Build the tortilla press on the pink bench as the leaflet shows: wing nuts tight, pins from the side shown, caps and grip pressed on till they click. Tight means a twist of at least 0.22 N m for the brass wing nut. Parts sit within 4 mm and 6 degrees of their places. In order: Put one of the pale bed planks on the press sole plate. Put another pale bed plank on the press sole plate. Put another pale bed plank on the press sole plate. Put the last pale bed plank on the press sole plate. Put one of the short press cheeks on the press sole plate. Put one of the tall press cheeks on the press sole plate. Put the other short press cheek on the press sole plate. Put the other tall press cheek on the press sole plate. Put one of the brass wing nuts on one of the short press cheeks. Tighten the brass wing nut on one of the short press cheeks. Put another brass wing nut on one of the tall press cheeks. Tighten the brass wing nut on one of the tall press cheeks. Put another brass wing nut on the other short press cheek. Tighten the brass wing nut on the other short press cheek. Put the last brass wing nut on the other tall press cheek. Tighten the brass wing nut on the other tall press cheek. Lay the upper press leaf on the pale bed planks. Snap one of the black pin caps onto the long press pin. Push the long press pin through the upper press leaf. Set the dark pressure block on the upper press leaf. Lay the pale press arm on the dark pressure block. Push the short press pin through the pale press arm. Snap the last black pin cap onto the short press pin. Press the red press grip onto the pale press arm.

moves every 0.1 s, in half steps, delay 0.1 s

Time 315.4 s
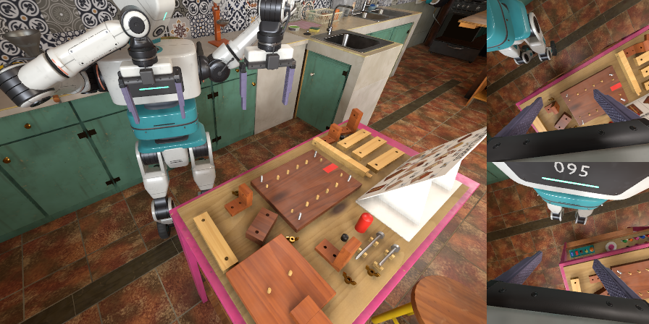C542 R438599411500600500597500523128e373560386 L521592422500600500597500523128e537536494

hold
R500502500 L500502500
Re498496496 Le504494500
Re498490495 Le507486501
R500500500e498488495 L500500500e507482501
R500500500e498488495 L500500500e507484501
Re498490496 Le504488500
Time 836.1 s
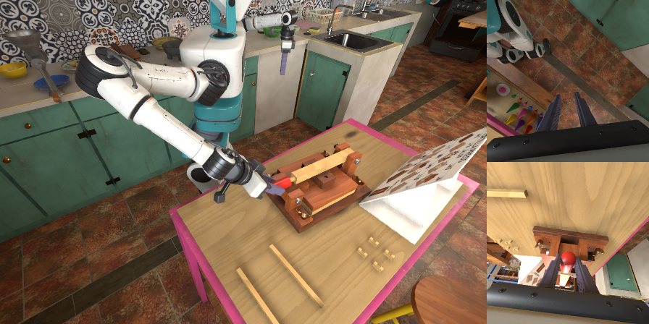C542 R531638374563570534452500588034e432546370 L560627577500600500511500599033e502577621

R509500505
R509500505
R511500504
R511500506
R509500505
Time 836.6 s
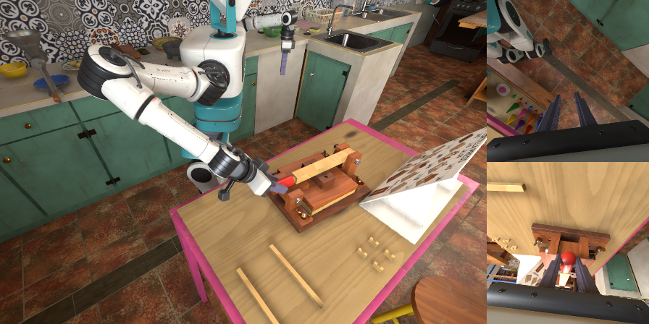C542 R534638376562570534452500588034e434545369 L560627577500600500511500599033e502577621

R509500505
R509500505
R503500503
hold
hold
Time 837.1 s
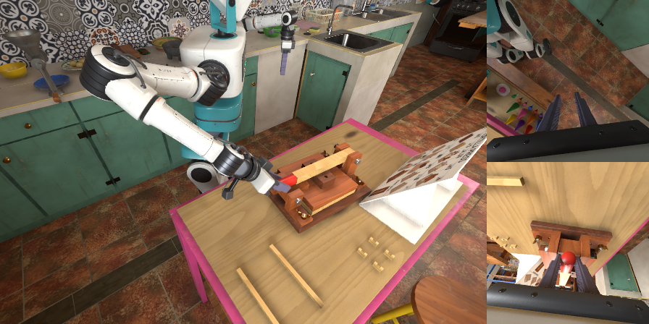C542 R536638377562570534452500588034e436545368 L560627577500600500511500599033e502577621

R503500501
R505500502
R506500504
R509500505
R510500507
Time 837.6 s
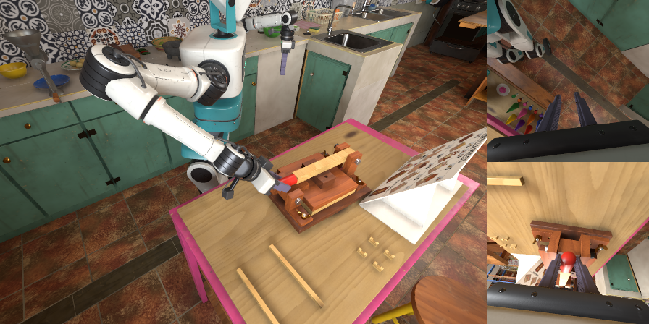C542 R536638377562571534452500588034e436545367 L560627577500600500511500599033e502577621

R511500506
R514500507
R517500510
R518500512
R518500512
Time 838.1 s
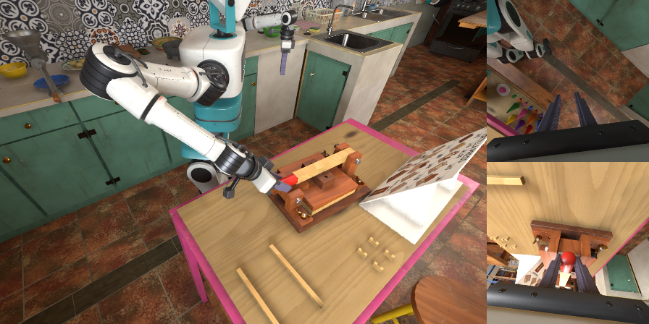C542 R536638377561571534452500588034e437544367 L560627577500600500511500599033e502577621

R519500513
hold
hold
R518500512
R516500511
R507500506
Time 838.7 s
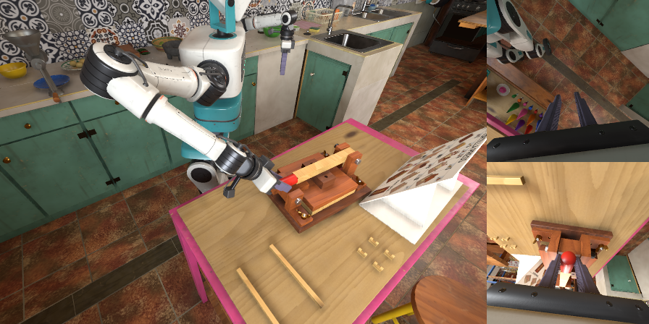C542 R537638377561572533452500588034e438544367 L560627577500600500511499599033e502577621

R499500503e484516503
R498500501
hold
hold
hold
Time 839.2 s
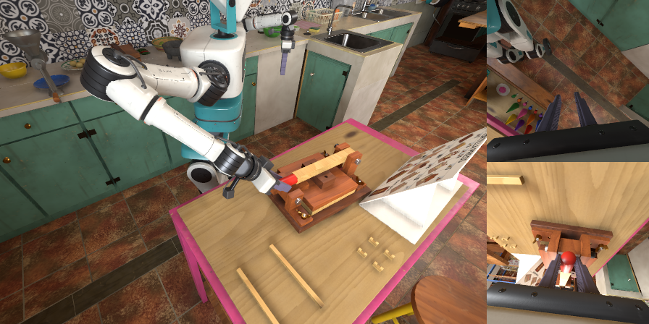C542 R536638377562571534452500588034e436546368 L560627577500600500511500599033e502578621

R500500500500500500516
hold
hold
hold
R500500500
hold
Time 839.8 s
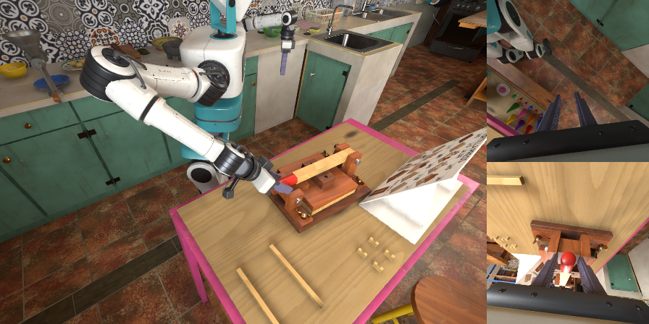C542 R536638377562570534452500588050e435546368 L560627577500600500511500599033e502578621

hold
R500482500
R500464500
R498456501
R500454500
R502446499
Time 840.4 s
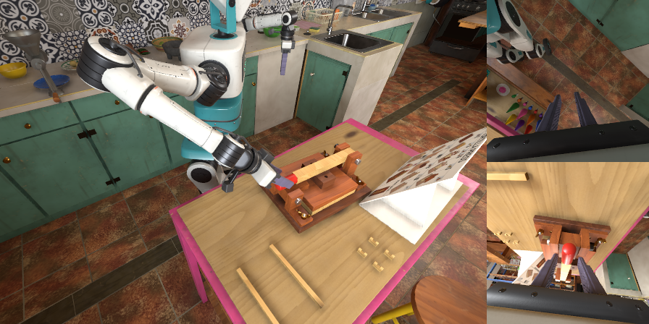C542 R536630377562571534452500588050e434542371 L560627577500600500511500599033e502578621

R500440500
R500436500
R500438500e483488525
R500450500
R500464500e487502510
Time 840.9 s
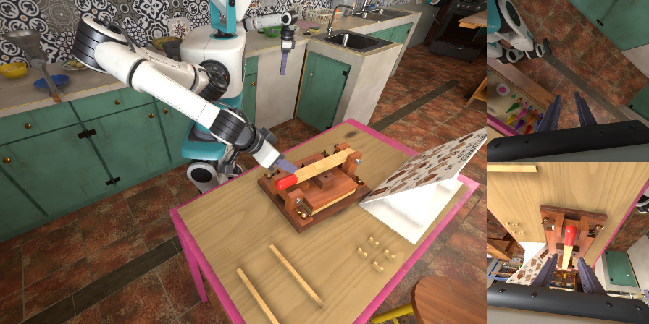C542 R536614377562571533452501588050e431536379 L560627577500600500511500599033e502577621

R501482502e493506503
hold
hold
hold
hold
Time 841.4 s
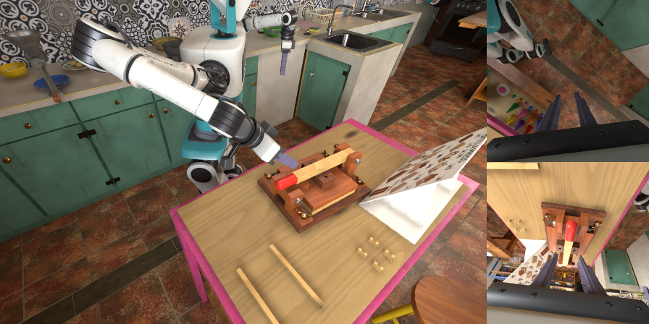C542 R536611377562571534452500588050e429536380 L560627577500600500511500599033e502577621

hold
hold
hold
hold
hold
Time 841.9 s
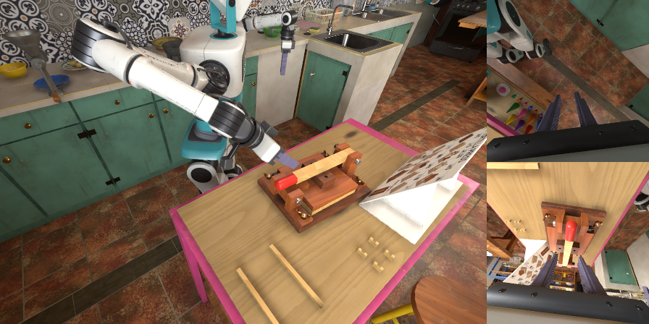C542 R536611377562570534452500588050e429536380 L560627577500600500511500599033e502577621

done
